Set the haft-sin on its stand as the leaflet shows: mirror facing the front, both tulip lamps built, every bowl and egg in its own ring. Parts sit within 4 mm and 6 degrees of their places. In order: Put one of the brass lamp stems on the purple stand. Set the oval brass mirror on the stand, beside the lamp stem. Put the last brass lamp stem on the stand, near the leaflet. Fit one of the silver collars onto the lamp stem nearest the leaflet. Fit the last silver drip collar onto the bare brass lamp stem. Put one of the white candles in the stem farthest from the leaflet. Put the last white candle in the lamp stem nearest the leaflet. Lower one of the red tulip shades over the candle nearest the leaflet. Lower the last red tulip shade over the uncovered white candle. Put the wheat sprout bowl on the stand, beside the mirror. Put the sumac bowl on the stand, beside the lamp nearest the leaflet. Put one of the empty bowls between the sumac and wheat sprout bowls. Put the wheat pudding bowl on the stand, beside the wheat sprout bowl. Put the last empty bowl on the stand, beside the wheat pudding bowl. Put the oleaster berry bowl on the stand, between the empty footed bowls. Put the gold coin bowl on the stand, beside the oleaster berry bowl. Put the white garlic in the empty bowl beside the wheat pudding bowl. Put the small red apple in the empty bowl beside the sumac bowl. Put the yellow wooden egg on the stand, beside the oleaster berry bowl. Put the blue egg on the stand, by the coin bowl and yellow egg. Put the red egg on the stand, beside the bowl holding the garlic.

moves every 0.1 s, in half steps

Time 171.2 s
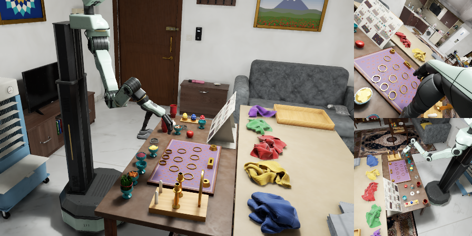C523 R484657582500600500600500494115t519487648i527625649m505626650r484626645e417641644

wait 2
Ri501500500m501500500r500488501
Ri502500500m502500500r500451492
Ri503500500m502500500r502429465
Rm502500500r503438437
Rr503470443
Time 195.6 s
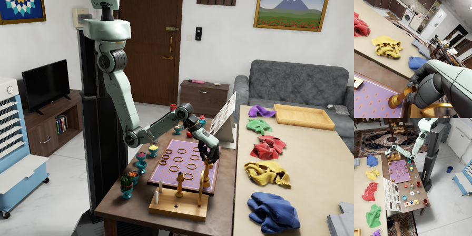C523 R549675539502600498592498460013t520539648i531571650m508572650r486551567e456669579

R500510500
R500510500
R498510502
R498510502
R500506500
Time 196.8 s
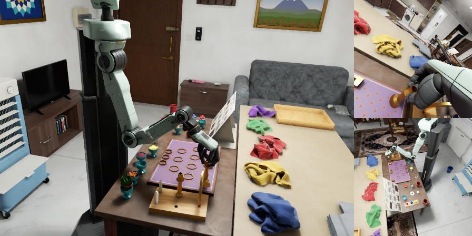C523 R549679539502600498592497460017t520537649i531573650m508573650r486551567e454669580

R500500500i500501500m500501500
R500496500t500497500i500504500m500504500
R500490500t500493500i499509500m500509500r500499504
R500474500t500490500i500510500m500511500r500499506
R500458498498500500500t500494500m500507500r500500508
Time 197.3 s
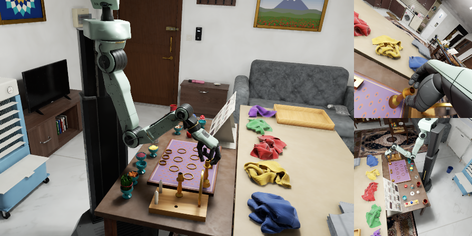C523 R549676539502600498592497460031t519531649i530581650m508581650r486550571e455669580

R495446486494498501500r500499507
R491442467490494505500r500499506
R485446441481490508500r500498504
R481454418471488512500
R477462412469486513500
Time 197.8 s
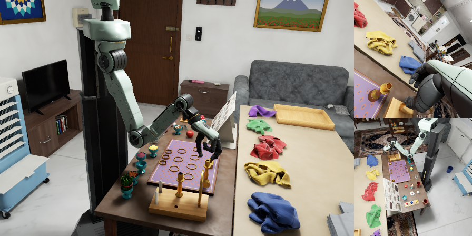C523 R545660524496598480595497468037t519528649i531584650m508584650r486548579e464665573

R476470410469484513500
R475478412469486511500
R479486420469488509500
R485502442477490508500
R491516465488494505500
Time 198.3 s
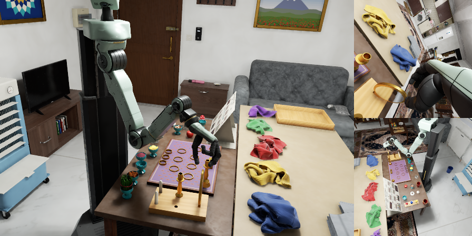C523 R539657502491589456598500481037t519528649i531584650m508584650r486548579e465663566

R495514484494498501500
hold
R500498502498500500500
hold
R500502500
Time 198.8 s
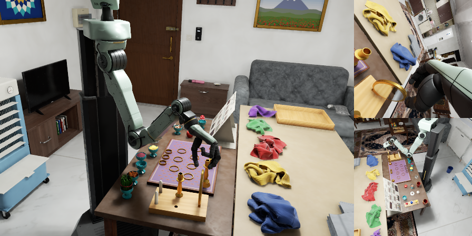C523 R539658501491588454598500481037t519528649i531584650m508584650r486548579e463664567

R500512500
R500524500
R500536500
R498544500
R498538500
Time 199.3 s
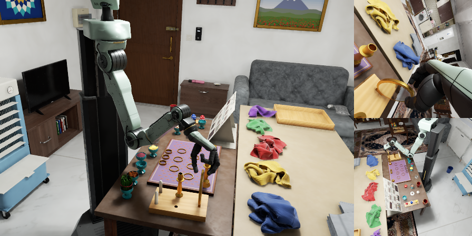C523 R539666501491588454598500481037t519528649i531584650m508584650r486548579e460666569

R500528500
R500514500
R500504500
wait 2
Rt500503500i500496500m500496500
Rt500505500i500495500m500495500
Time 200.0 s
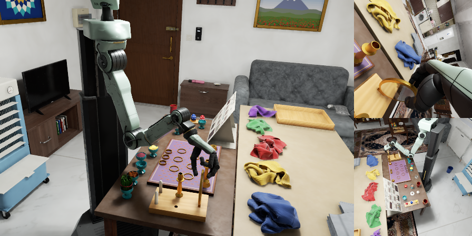C523 R539669501491588454598500481036t519529649i531583650m508583650r486548579e458667571

Ri500495500m500495500
Rt500504500i500495500m500495500
Rt500504500i500495500m500495500
Ri500495500m500495500
Rt500504500i500495500m500495500
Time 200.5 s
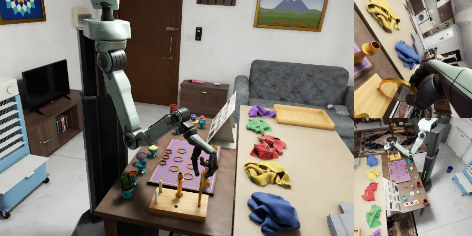C523 R539669501491588454598500481021t520535649i531575650m508575650r486548579e458667571

Rt500504500i500495500m500495500
Rt500504500i500494500m500495500
Rt500504500i500494500m500495500
Rt500504500i500494500m500495500
Rt500504500i500494500m500495500
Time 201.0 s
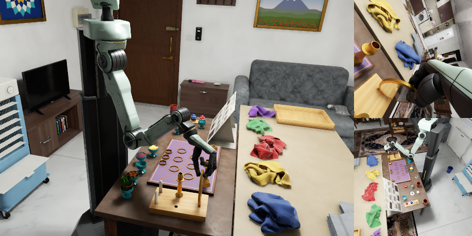C523 R539669501491588454598500481008t520540649i531567650m508568650r486548579e458667571

Rt499500500i500499500m500494500
Rt501511496i498494497m500495497r500500499
Rt502524491i497489495m499491494r500500497
Rt504534486i497485493m499488492r500500496
Rt503531487i497485494
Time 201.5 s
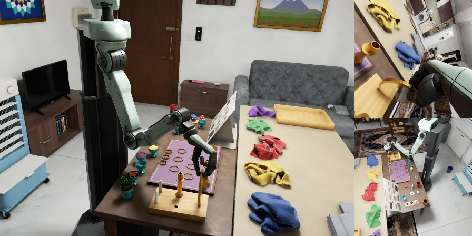C523 R539669501491588454598500481004t520542648i531565650m508565649r486548577e458667571

Rm499487493r500500497
Rr500500497
Rr500500497
Rt503530488r500501497
R500490500r500501497
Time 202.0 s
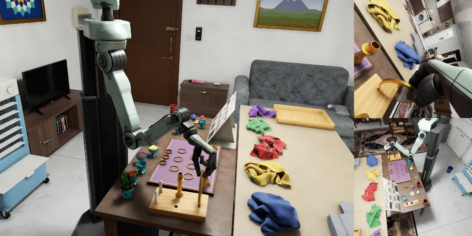C523 R539669501491588454598500481004t520542648i531565650m510565649r486548572e458667571

R500472500
R500452500m497486493r500501497
R500436504
R494440520
R484454545i496484493r500502499
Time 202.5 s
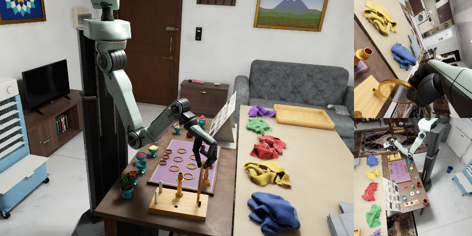C523 R538657502492588454598499481004t520543648i531566650m508566650r486550568e463664567

R476468568
R471478586500502502500
R468488594
R468494596
R472496598
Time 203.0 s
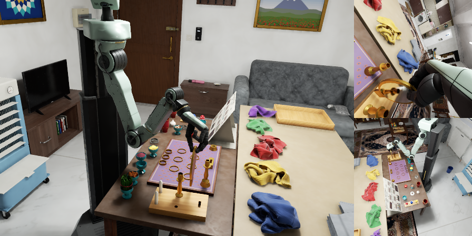C523 R530652525491588453598499480004t520543648i531566650m508566650r486552568e458668578

R478498598
R491498600502502502500
R507498601
R524498598500502500500
R538498594500502500500
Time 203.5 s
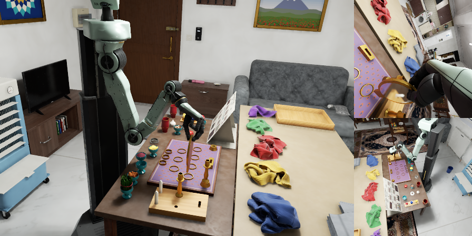C523 R530652552490588453598499479004t520543648i531566650m508566650r486552568e456670589

R553498587
R563498580502502500500
R570500572
R574500569
R575502567
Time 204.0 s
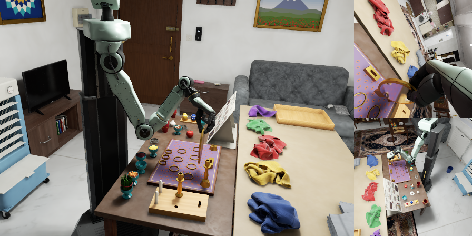C523 R548652574489588453597500477004t520543648i531566650m508566650r486552568e469665598

R571506564500500500500
R558514551
R537520533
R519518516
R506508504
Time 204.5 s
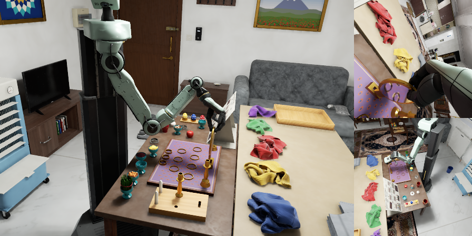C523 R561657586488588453597501477004t520543648i531566650m508566650r486552568e475662603

hold
hold
hold
hold
R498500500502498498500
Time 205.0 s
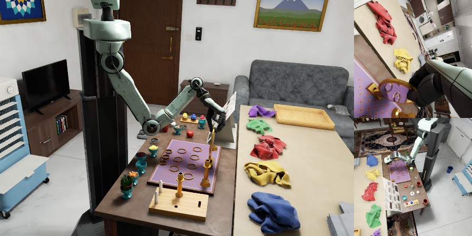C523 R561657586489588453597500477004t520543648i531566650m508566650r486552568e475662603

R500502500503496494500
R500504500503496494500
R500506500
R500508500
R500510500
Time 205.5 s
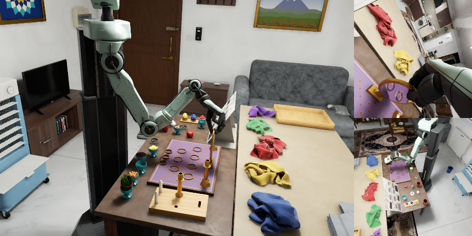C523 R562659586493589455598497479004t519543648i531566650m508566650r486552568e472663602

R498512500
R500498500
hold
hold
R498498500
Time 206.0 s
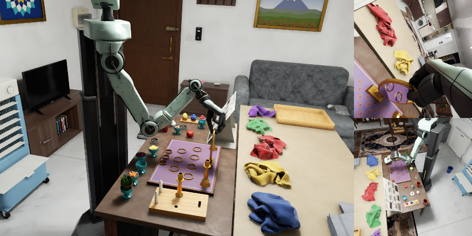C523 R562659586493589455598498479004t519543648i530566650m507566650r486552568e472663602

hold
hold
R500488500
R500480500
R498484500
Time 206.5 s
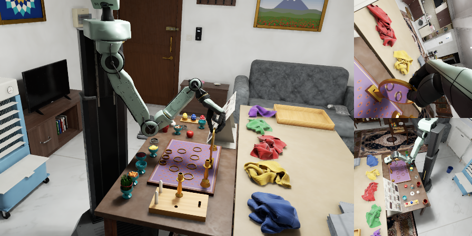C523 R562657586493589455598498479004t519543648i530566650m507566650r486552568e473663602

hold
hold
hold
hold
R502500502498500498500
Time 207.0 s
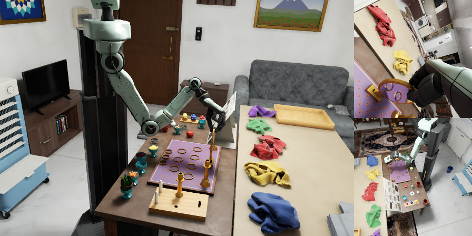C523 R562656586493589455598498479004t519543648i530566650m507566650r486552568e473663602

R502502502498500496500
R500506500
R498508500
R498508500
R500508500
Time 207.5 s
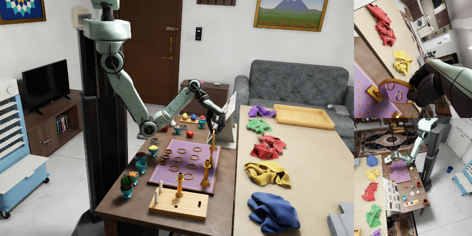C523 R562659586494589454598496479004t519543648i530566650m507566650r486552568e471664602

R500508500
R498508500
R498508500
R500510500t503529488m499485491
R500510502
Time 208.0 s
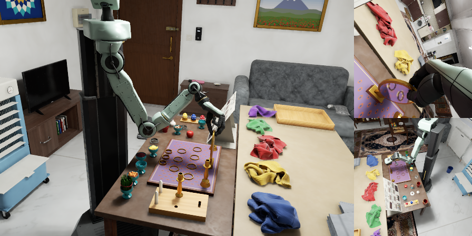C523 R562662586494589454598496479004t519543648i530566650m507566650r486552568e469665602

R500508502
R500508500
R498508500
R498508500
R500504500
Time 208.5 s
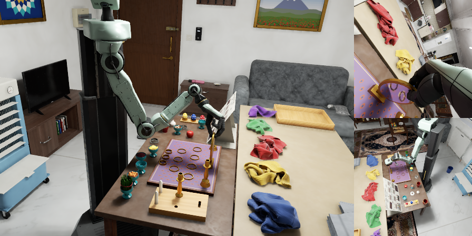C523 R562665586494589454598496479004t519543648i530566650m507565649r486552568e468665602

hold
hold
R500498500t502523492i498487495m500488494
R500502500t501509497i499495498m500495498
Rt500499500i500501500m500501500
R498500500
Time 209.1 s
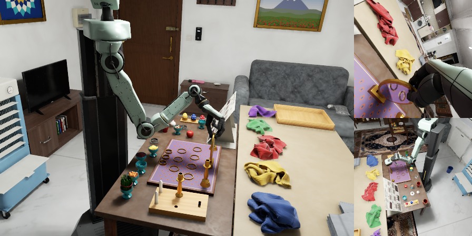C523 R562665586494589454598496479006t519541648i531566650m507566650r486552568e467665601

Ri500501500
Rt500500499i500501500m500501500
R500496500t500498500i500503500m500502500
R498490500t500494500i500509500m500508500r500499503
R500476500t500490500i500511499m501511499r500497507
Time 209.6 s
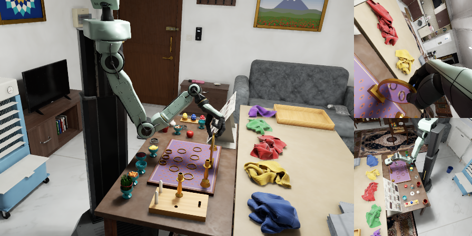C523 R562664586494589454598496480016t519537648i531573650m507572650r486551569e468665602

R500462500t500489501i500512500m501513500r500497508
R499454494t500489500i500511500m501512500r500498508
R499454484502500500500i500508500
R498464454504500500500t500497500i500505500m500505500r500500503
R497478423508500499500r500500502
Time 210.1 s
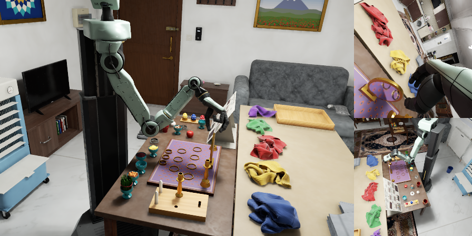C523 R561653579495590456598496480042t519525648i531586650m508586650r486548579e474662600

R496488403510502499500m500501500
R495496395510502499500
R495502395508502499500
R495504395508500497500
R495506395510500497500
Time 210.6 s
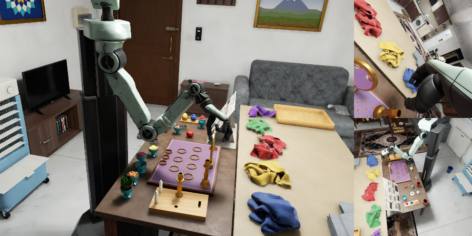C523 R560653550496594465598496479042t519525649i531587650m508587650r486548580e475662586

R493506395510502499500
R493506397508502499500
R495508397508502497500
R495508395508502497500
R495506395508500499500
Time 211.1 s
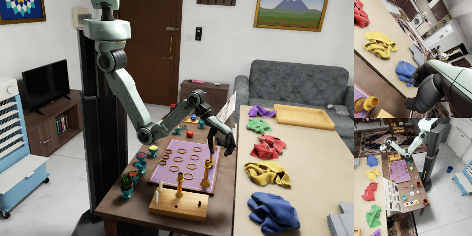C523 R559655521496597474597498477042t519525649i531587650m508587650r486548580e475659570

R495506395510500499500
R495508395510502497500
R495508397508502497500
R495506397508502497500
R495506397508502497500
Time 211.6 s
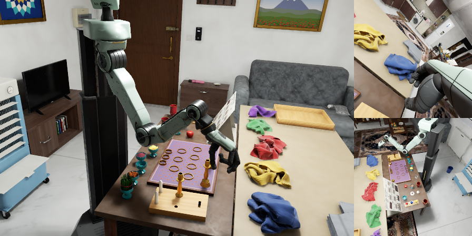C523 R557657493498599484597498476042t519525649i531587650m508587650r486548580e476652552

R495506395508502497500
R495508395508502497500
R495508397508500499500
R495508399508500499500
R496510401508502497500
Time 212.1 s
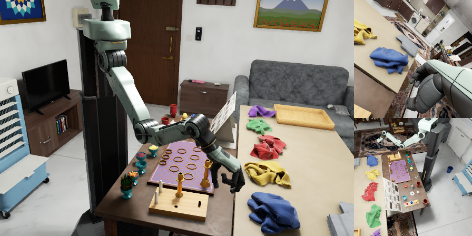C523 R556660464498600494597500475042t519525649i531587650m508587650r486548580e477638534

R497512413506502497500
R497514423504502496500
R498516434504502498500
R500522452502500498500
R501522470500500498500
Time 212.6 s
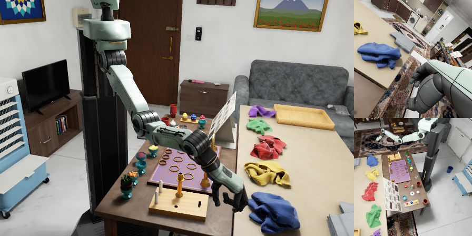C523 R555665446500600500597500474042t519525649i531587650m508587650r486548580e477622520

R501514488
hold
hold
hold
B499500500
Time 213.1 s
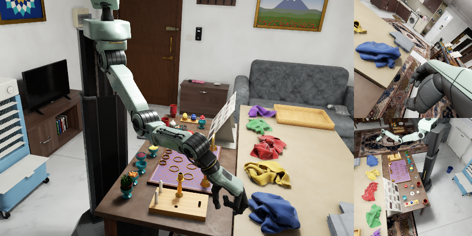C523 R555666445501600500597499474042t519525649i531587650m508587650r486548580e477621519

B494500500
B485500500
B475500500
B466500500
B459500500
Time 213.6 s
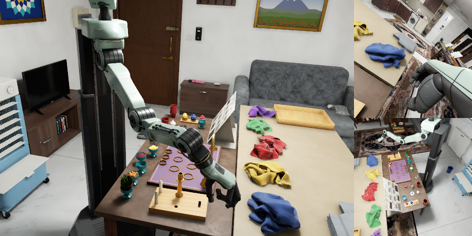C523 R549666457500600500597500474042t519525649i531587650m508587650r486548580e472621528

B453500500
B448500500
B444500500
B441500501
B440500501
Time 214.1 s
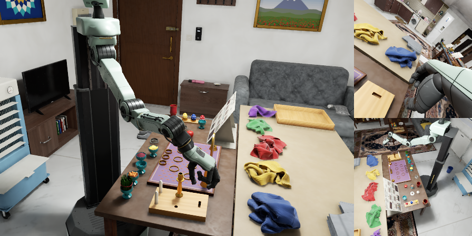C523 R534666483500600500597499474042t519525649i531587650m508587650r486548580e458621554

B442500501
B445500500
B449500500
B455500500
B462500500
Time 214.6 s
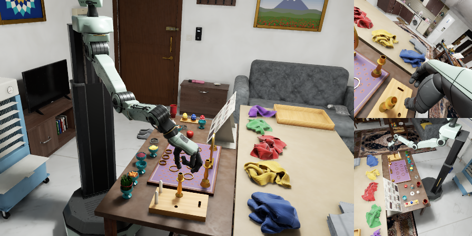C523 R520665508501600499597499474042t519525649i531587650m508587650r486548580e443621580

B469500500
B478500501
B488500501
hold
hold
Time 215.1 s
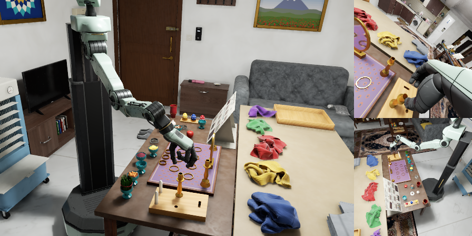C523 R517666516501600499597499474042t519525649i531587650m508587650r486548580e438622589

hold
hold
hold
R498514500
R496534496
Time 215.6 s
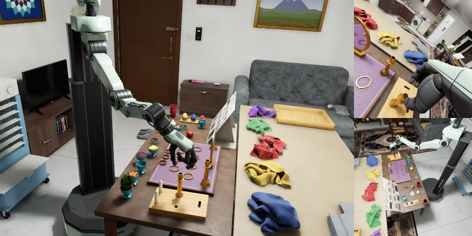C523 R517668515500600500597500474042t519525649i531587650m508587650r486548580e438621589

R495554493500502500500
R494560495
R496552498
R500536500
R500520500
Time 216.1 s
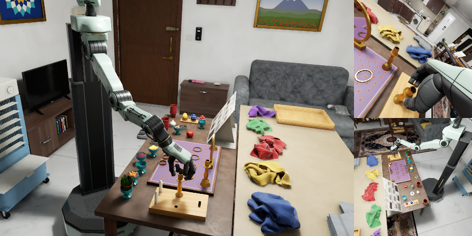C523 R516681515500600500596500473042t519525649i531587650m508587650r486548580e437623589

hold
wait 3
Rt500502500i500498500m500499500
Rt500505500i500495500m500495500
Ri500495500
Rt500505500i500495500m500495500
